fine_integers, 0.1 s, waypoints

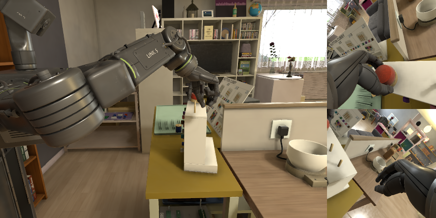R 583 -282 1062, 14 0 -99, 99 -3 14, 6, tips 12 30 105, 20 48 105, 5 48 105, -8 34 56, -17 33 50. L 668 -39 1019, -13 -4 -99, -96 -23 14, 39, tips 13 -7 105, 20 -60 105, 6 -58 105, -8 -36 47, -18 -35 43. Base. Camera 308 -769 1200, 27 92 -27, 96 -29 -2
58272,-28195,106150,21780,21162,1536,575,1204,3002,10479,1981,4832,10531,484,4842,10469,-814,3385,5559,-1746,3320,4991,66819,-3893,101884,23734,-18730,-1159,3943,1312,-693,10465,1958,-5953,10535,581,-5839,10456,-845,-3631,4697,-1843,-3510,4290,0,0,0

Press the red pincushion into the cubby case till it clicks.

58264,-28158,106151,21676,21248,1530,473,1163,3057,10407,1914,4766,10522,484,4851,10472,-822,3392,5494,-1727,3321,5005,66740,-3787,101483,23680,-18655,-1261,2493,1415,-1794,10365,1858,-5153,10335,581,-5483,10384,-851,-3643,4668,-1784,-3417,4401,-25,-64,8
